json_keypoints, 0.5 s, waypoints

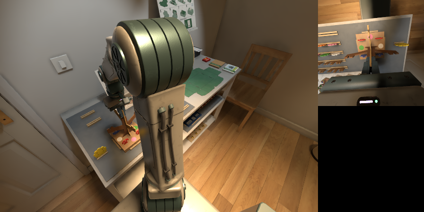R 425 -92 195, -1 0 -100, 0 100 0, 4. Base. Camera -17 93 684, 51 -50 -70, -70 -72 0
{"arm": {"points": [425.4, -91.3, 314.9, 424.8, -103.6, 195.0, 424.7, -80.1, 194.9]}, "base": [0.0, 0.0, 0.000]}

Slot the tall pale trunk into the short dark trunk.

{"arm": {"points": [425.0, -92.0, 306.0, 423.9, -101.9, 186.0, 423.9, -81.9, 186.1]}}
